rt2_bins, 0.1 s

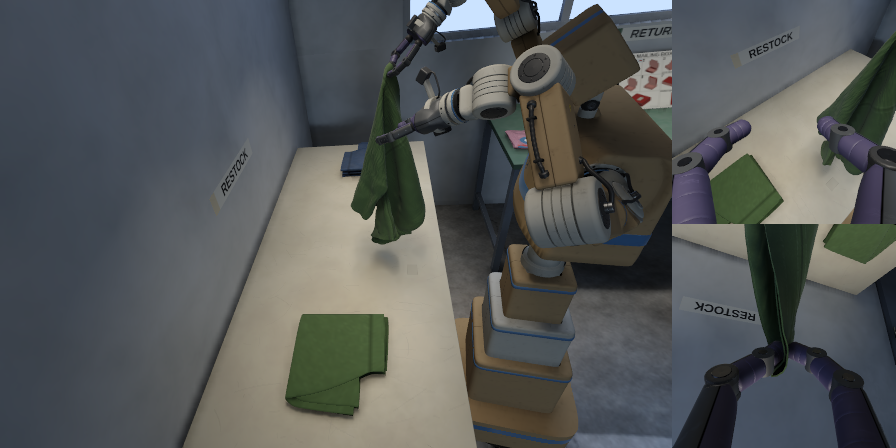R 490 -49 1481, 63 33 -71, -47 88 0, 0, tips 0 -6 147, 0 9 148. L 450 231 1441, 75 -43 -50, -50 -87 0, 59, tips 0 38 146, 0 -38 146. Base. Camera 351 953 1790, 26 -73 -63, -96 -24 -11

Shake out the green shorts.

0 128 128 128 128 128 128 255 128 128 128 128 128 128 128 128 128 128 128 128 135 128 128 128 128 128 128 128 128 128
